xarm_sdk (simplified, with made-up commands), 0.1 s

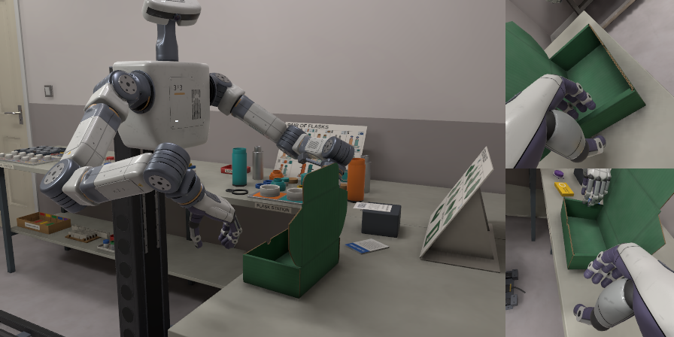R 498 -353 941, -22 16 -96, 50 86 3, 40, tips 15 20 124, 21 74 126, 4 74 125, -13 75 122, -27 76 110. L 581 2 884, 0 0 -100, -1 100 0, 44, tips 15 -19 124, 21 -75 126, 4 -81 128, -13 -75 122, -27 -76 109. Base. Camera 1060 -1053 1280, -53 82 -20, 84 55 0
right.set_servo_cartesian([497.6, -352.6, 940.8, 178.4, -16.0, 150.3])
right.set_gripper_position(352)
right.move_thumb(14.7, 19.5, 124.2)
right.move_index(20.9, 74.3, 125.6)
right.move_middle(3.9, 74.2, 125.2)
right.move_ring(-12.6, 74.8, 121.6)
right.move_little(-27.1, 76.3, 109.6)
left.set_servo_cartesian([580.9, 1.8, 884.4, -179.7, 0.2, -179.2])
left.set_gripper_position(385)
left.move_thumb(14.5, -19.5, 124.2)
left.move_index(21.1, -74.7, 125.6)
left.move_middle(3.5, -81.2, 127.6)
left.move_ring(-12.8, -74.9, 121.8)
left.move_little(-27.0, -76.3, 109.3)
base.move(0.0, 0.0, 0.0)

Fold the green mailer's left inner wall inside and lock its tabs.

right.set_servo_cartesian([512.0, -347.1, 941.9, 176.5, -20.2, 142.8])
right.set_gripper_position(354)
right.move_thumb(14.8, 19.3, 124.2)
right.move_index(20.9, 74.4, 125.6)
right.move_middle(4.0, 74.3, 125.1)
right.move_ring(-12.6, 74.9, 121.6)
right.move_little(-27.2, 76.5, 109.5)
left.set_servo_cartesian([574.5, -9.3, 901.7, -179.9, 0.2, -174.0])
left.set_gripper_position(393)
left.move_thumb(14.6, -19.2, 124.2)
left.move_index(21.1, -75.2, 125.6)
left.move_middle(3.6, -80.0, 126.7)
left.move_ring(-12.8, -75.0, 121.8)
left.move_little(-27.0, -76.5, 109.3)
base.move(0.1, 0.0, 0.0)
